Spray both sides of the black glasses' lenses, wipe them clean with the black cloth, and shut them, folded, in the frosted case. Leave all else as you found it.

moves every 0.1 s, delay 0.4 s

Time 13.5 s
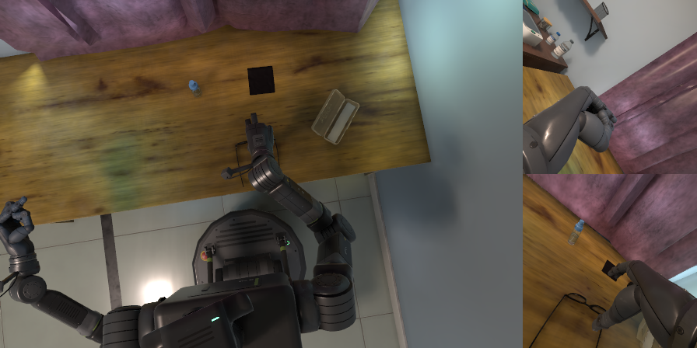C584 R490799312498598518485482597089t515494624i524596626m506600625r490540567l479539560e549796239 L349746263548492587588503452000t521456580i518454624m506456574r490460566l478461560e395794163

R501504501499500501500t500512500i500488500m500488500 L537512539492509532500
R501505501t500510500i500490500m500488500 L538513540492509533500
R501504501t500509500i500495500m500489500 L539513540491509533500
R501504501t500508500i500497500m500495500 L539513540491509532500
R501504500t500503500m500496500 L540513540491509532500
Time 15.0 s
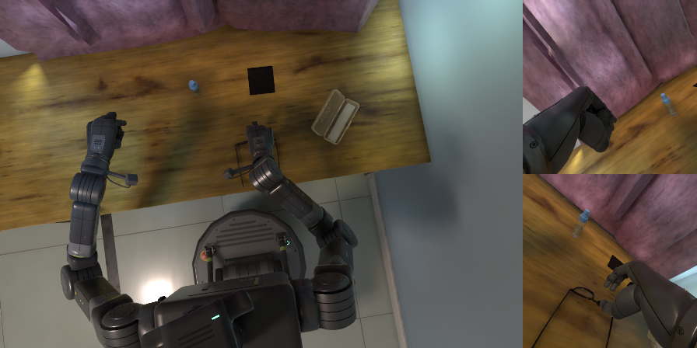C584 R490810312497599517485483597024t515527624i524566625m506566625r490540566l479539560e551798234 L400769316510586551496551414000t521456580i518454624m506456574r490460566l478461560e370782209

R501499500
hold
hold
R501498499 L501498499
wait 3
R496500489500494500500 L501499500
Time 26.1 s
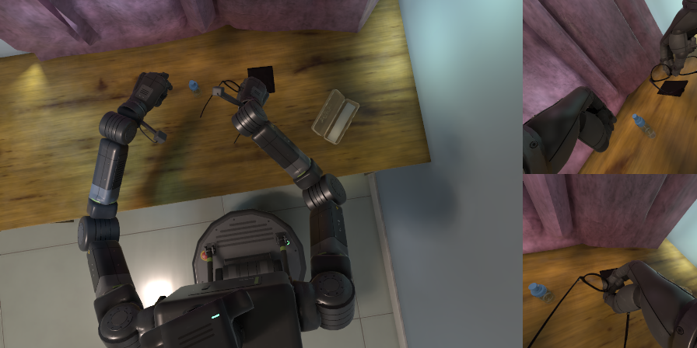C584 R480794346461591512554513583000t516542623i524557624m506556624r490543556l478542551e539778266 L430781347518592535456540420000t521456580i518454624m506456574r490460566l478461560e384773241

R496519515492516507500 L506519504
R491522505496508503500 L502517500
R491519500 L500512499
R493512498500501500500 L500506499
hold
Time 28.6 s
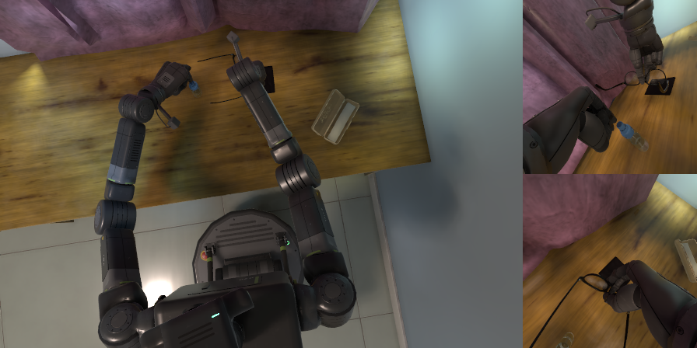C584 R479805363449585510580544540000t515543623i524557624m506556624r490543556l478542551e520761277 L440796356522593530445537425000t521456580i518454624m506456574r490460566l478461560e396771250

hold
R499498503 L499506499
R497497510 L499497498
R496495515e489472511 L499492498i500502499
R495494516e485464512 L499493499i500502499
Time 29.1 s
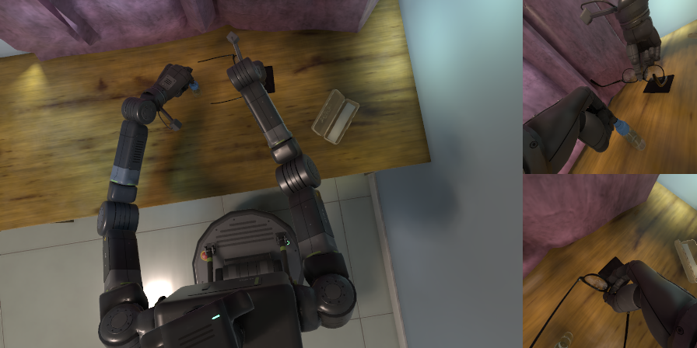C584 R479805363449585510580544540000t515543623i524557624m506556624r490543556l478542551e520760278 L441800356523592531445538426000t521456580i517453624m506456574r490460566l478461560e398772250

R497493513e485466510 L500496499i500502499
R499495506 L501504498i501504499
L501510497
L501511498i500502500
L500513498i500501500
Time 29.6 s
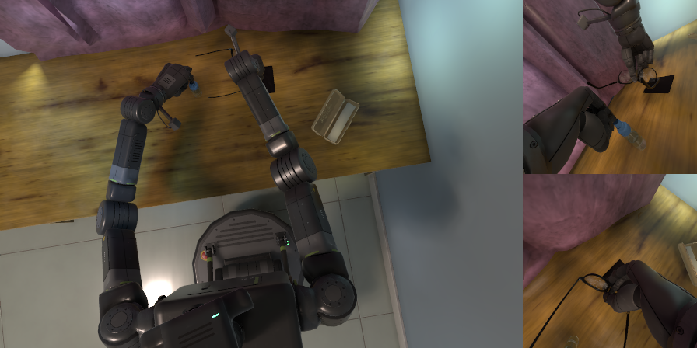C584 R478804368449585509580544540000t515543623i524557624m506556624r490543556l478542551e516751281 L440798356522593530445537425000t521456580i517451625m506456574r490460566l478461560e397771250

L500512499i500501500
L500506499
L500497498
L500492498
Li500501500
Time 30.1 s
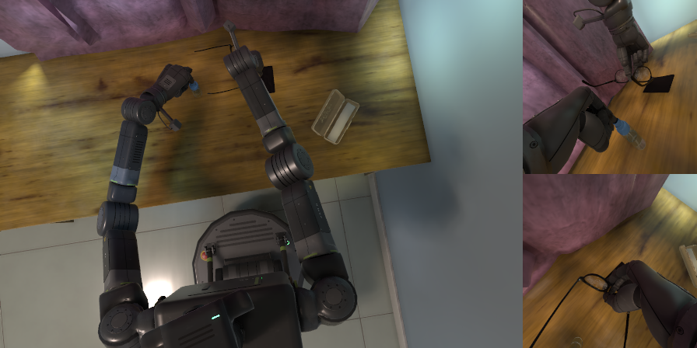C584 R477803370449585510580544540000t515543623i524557624m506556624r490543556l478542551e513746282 L441800356523592531445538426000t521456580i517452625m506456574r490460566l478461560e397772250

hold
hold
Li500499500
hold
hold
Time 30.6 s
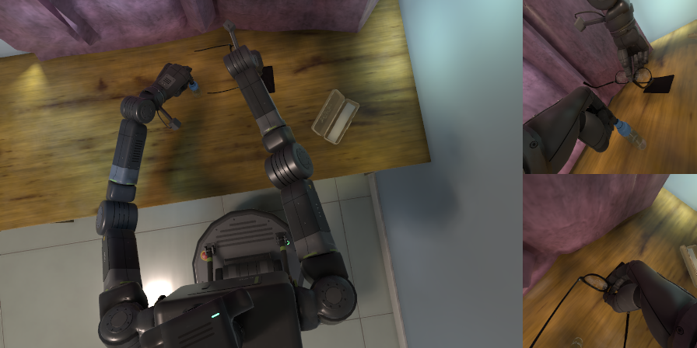C584 R477803370449585509580544540000t515543623i524557624m506556624r490543556l478542551e513746282 L440799356522593530445537425000t521456580i517453624m506456574r490460566l478461560e397771250

R501499498t501514494i498492498 Li500501500
L501498499i500502500
Li500501500
Li500499500
hold
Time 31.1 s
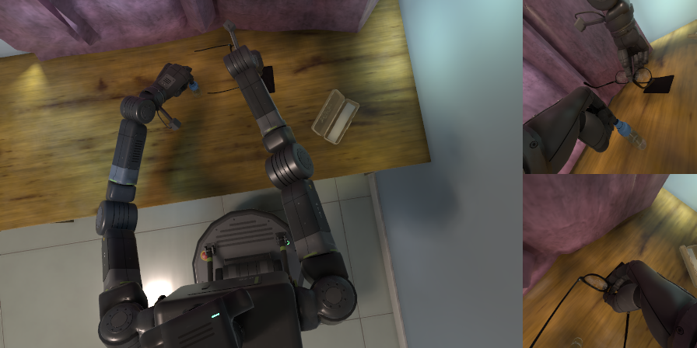C584 R477803370449585510580544540000t515543623i524557624m506556624r490543556l478542551e513746282 L440798356522593530445537425000t521456580i517452624m506456574r490460566l478461560e397771250

R501498498
R501496498502496499500 L500498499i500498501
R501494498505491497500e514511500 L500497499i500498501
R500491498509484494500e522517499
R500487498512477491500 L501497499
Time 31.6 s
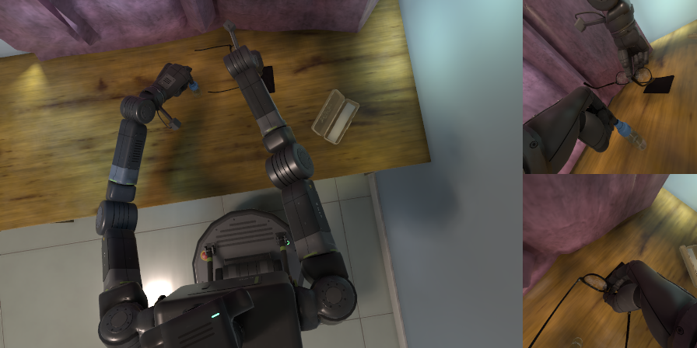C584 R477803370449585510580544540000t515543623i523557625m506556624r490543556l478542551e514747282 L440798356522593530445537425000t521456580i518454624m506456574r490460566l478461560e397771250

R499486498515472490500
R499484498516470490500
R499484498516470490500
R499484498516470489500
R499487498516470489500
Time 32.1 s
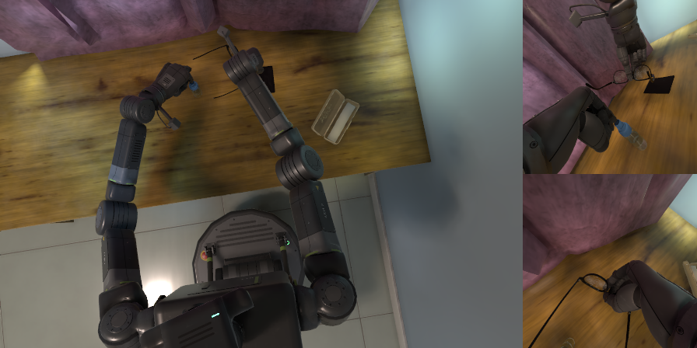C584 R477800370454588509573532560000t515543623i523557625m506556624r490543556l478542551e521753281 L440798356522593530445537425000t521456580i518453624m506456574r490460566l478461560e397771250

R499488498516470489500
R499490498515470490500
R499492498515470490500
R499495498516470490500
R500498498516470489500
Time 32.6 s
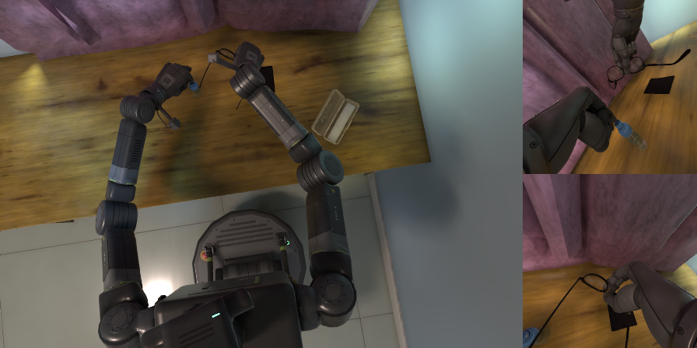C584 R477793370465593513535500594000t515543623i523557625m506556624r490543556l478542551e535760279 L440798356522593530445537425000t521456580i518452624m506456574r490460566l478461560e397771250

R500501498516470489500
R500502498516470490500
R499505497516470490500
R500507497516470489500
R500508498514473490500
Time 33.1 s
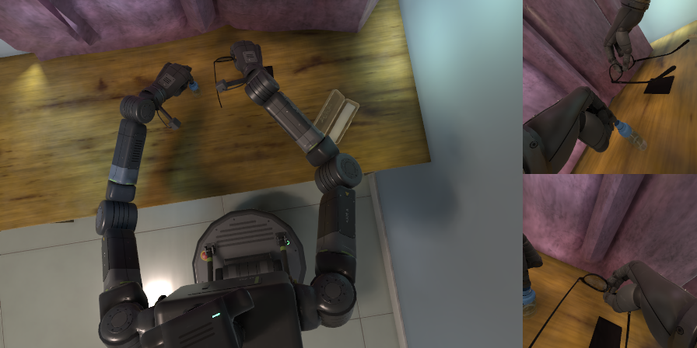C584 R477790370474594522482473595000t515543623i523557625m506556624r490543556l478542551e547761278 L440798356522593530445537425000t521456580i518452624m506456574r490460566l478461560e397771250

R501509499513476491500 L500499499
R500509498512477492500
R500509498512477492500
R499509498513476492500
R499511497514474491500
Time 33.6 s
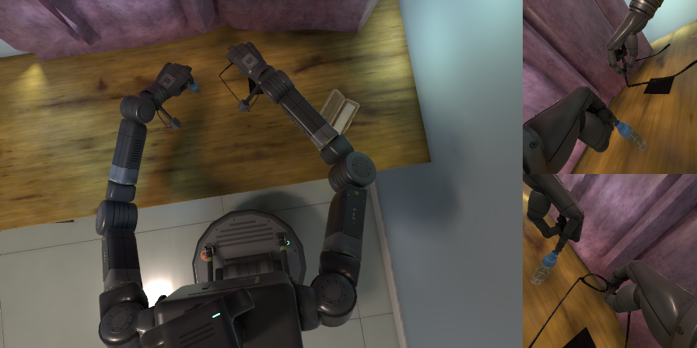C584 R476794369477591535435459564000t515543623i523557625m506556624r490543556l478542551e554756278 L441798356522593530445537425000t521456580i518452624m506456574r490460566l478461560e397771250

R499512497515472490500
R500510497513475491500
R499507497510482494500
R500502498506490496500 L500503499
L500508499
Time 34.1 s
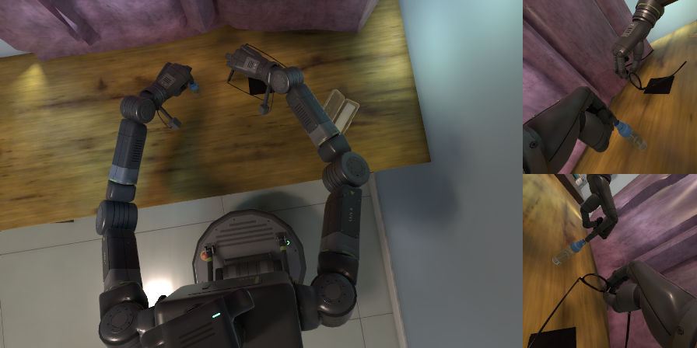C584 R477799370473586544411461524000t515543623i523557625m506556624r490543556l478542551e549759278 L441798356522593530445537425000t521456580i518452624m506456574r490460566l478461560e397771250

L500512498
R500499499 L500512498
L500513498i499500500
hold
R499502496 L499503499
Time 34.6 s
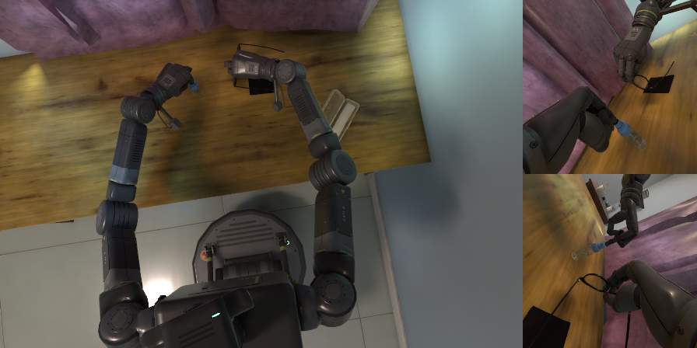C584 R476802369469582548405468493000t515543623i523557625m506556624r490543556l478542551e542758280 L441799356522593530445537425000t521456580i518452625m506456574r490460566l478461560e397772250

R498505489 L499494499i500503499
R498508484 L499492498
R498507482 L500493498i500503499
R499504486 L500498498i500501500
L500506498i500499500
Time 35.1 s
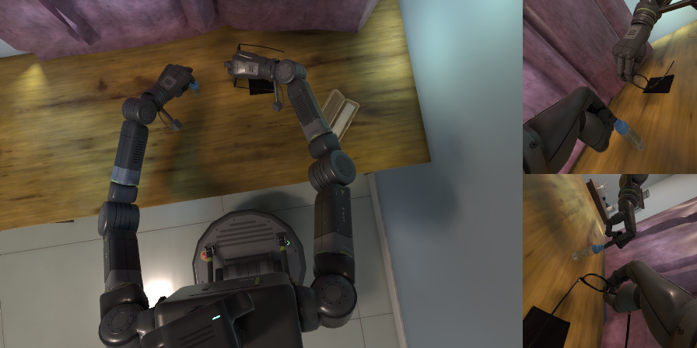C584 R476802369469582548405468493000t515543623i523557625m506556624r490543556l478542551e542758280 L441800356523592531445538426000t521456580i517450625m506456574r490460566l478461560e398772250

R499499497 L500512499
L500512499
L499512499
hold
L499503499
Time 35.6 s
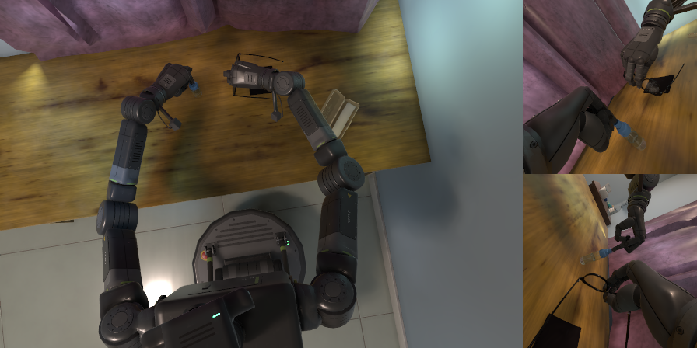C584 R475806363469582548405468493000t515543623i523557625m506556624r490543556l478542551e548763276 L441799356522593530445537425000t521456580i517454624m506456574r490460566l478461560e397772250

L499495498i499497501
L499493498
hold
L500496499
Li500499500
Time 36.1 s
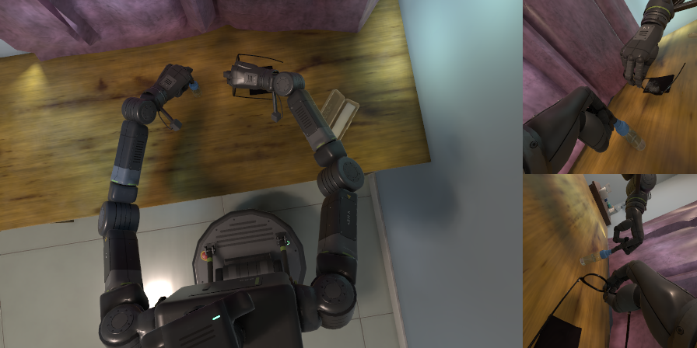C584 R475806362469582548405468493000t515543623i523557625m506556624r490543556l478542551e548763276 L441800356523592531445538426000t521456580i518454624m506456574r490460566l478461560e398772250

hold
hold
Li500498501
R500499500 Li500498501
hold
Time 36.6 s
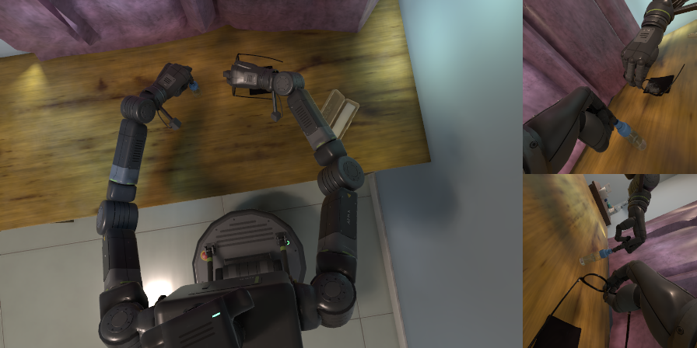C584 R475806363469582548405468493000t515543623i523557625m506556624r490543556l478542551e548763276 L441798356522593530445537425000t521456580i517453624m506456574r490460566l478461560e397772250

R499498500
hold
hold
R500499499
R502494499 L500494498
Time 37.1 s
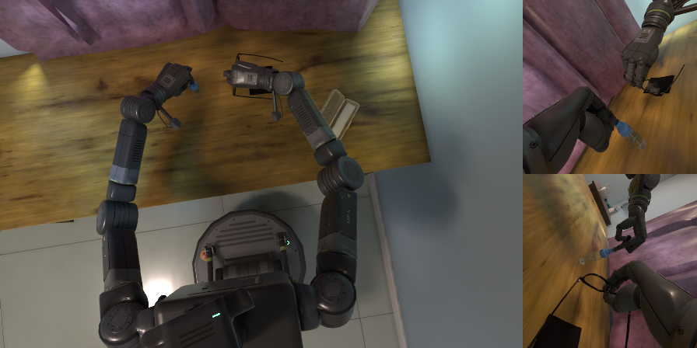C584 R475806363469582548405468494000t515543623i523557625m506556624r490543556l478542551e548763276 L440798356522593530445537425000t521456580i518453624m506456574r490460566l478461560e397771250

R506479500 L500480495
R510463502e516483506 L499465488
R512455502t500514494i499491496e518478507 L498455475
R511459501 L497458468
R507475500 L497474477
R502490500 L499490491
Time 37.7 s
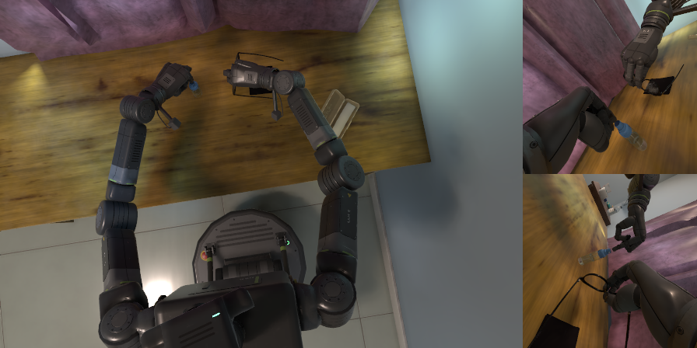C584 R476803363469582548405468493000t515543623i523557625m506556624r490543556l478542551e549762276 L440796356522593530445537425000t521456580i518452625m506456574r490460566l478461560e396771250

hold
L500499500
hold
B502500494
B506501481
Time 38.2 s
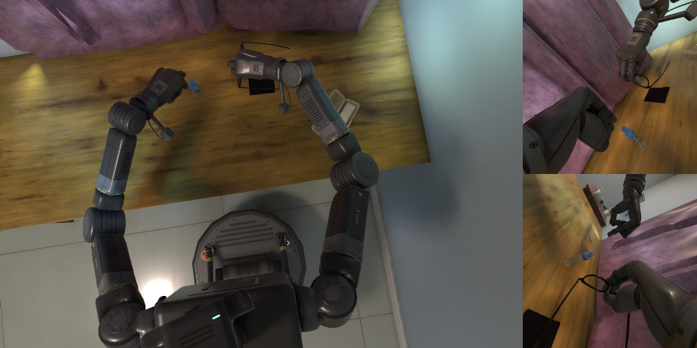C584 R480788364469582548405468493000t515542623i523556624m506556624r490543556l478542551e555755278 L440781346522593530445537425000t521456580i518452625m506456574r490460566l478461560e389771246

B511502465
B516503451
B520503439
B521503434
B521502434
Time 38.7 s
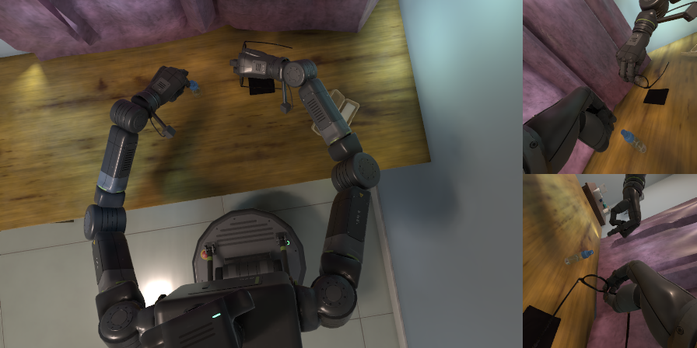C584 R484788365470582549405468496000t515542623i523556624m506556624r490543556l478542551e557755278 L443780347523593529443537427000t521456580i518452625m506456574r490460566l478461560e390771250

B520502438
R501498497 B517502445
B513502458
B508501474
L499498498 B503501490
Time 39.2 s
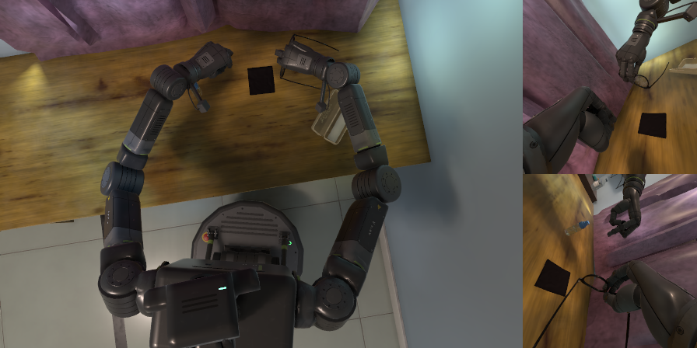C584 R519789371482582554407468517000t515542623i523556624m506556624r490543556l478542551e571755268 L476781363529593523428537441000t521456580i518452625m506456574r490460566l478461560e402771278

Rt502514494
hold
hold
hold
hold
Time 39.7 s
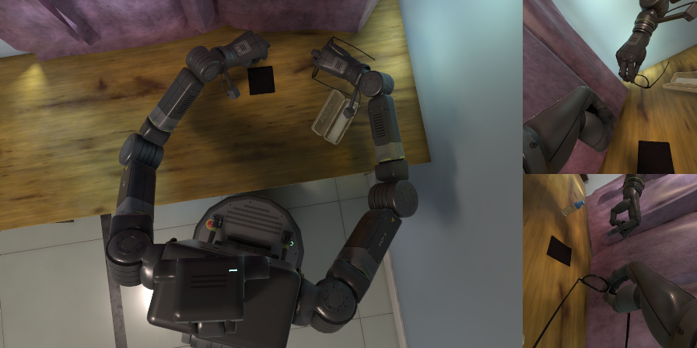C584 R541789369489582556410468529000t515542623i523556624m506556624r490543556l478542551e579755261 L497781367531593519421537451000t521456580i518452625m506456574r490460566l478461560e412771294

hold
hold
hold
hold
hold
